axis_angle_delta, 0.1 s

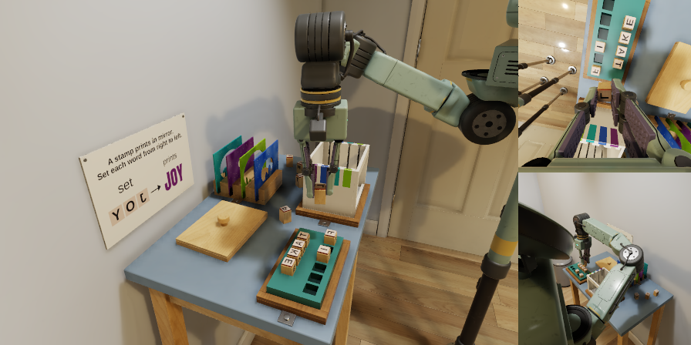R 385 494 141, -4 -2 -100, 88 48 -4, 19. Base. Camera 118 951 420, 60 -67 -44, -75 -66 -3

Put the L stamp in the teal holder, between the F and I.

position: -2.7 2.1 -3.6; rotation: -0.01 0.05 -1.00 10.0; gripper: 1.5
base: 0.0 0.0 0.0
